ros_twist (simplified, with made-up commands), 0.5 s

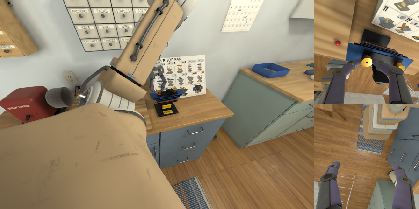R 295 -181 255, 0 0 -100, 0 100 0, 126, tips 0 -74 146, 0 74 147. L 278 534 165, 9 -15 -99, 98 18 6, 21, tips 0 20 146, 0 -17 146. Base. Head 65 42. Camera 54 77 519, 31 67 -67, 91 -42 0

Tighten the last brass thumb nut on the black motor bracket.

right_twist: {linear: {x: 0.000, y: 0.000, z: 0.000}, angular: {x: 0.00, y: 0.00, z: 0.00}}
right_gripper: {position: 0.126}
right_thumb: {thumb_x: 0.000, thumb_y: 0.000, thumb_z: 0.000}
right_index: {index_x: 0.000, index_y: 0.000, index_z: 0.000}
left_twist: {linear: {x: 0.000, y: 0.000, z: 0.000}, angular: {x: 0.19, y: -0.32, z: -2.05}}
left_gripper: {position: 0.006}
left_thumb: {thumb_x: 0.000, thumb_y: 0.000, thumb_z: 0.000}
left_index: {index_x: 0.000, index_y: -0.002, index_z: 0.000}
cmd_vel: {linear: {x: 0.000, y: 0.000}, angular: {z: 0.000}}
head: {pan: 0.00, tilt: 0.00}
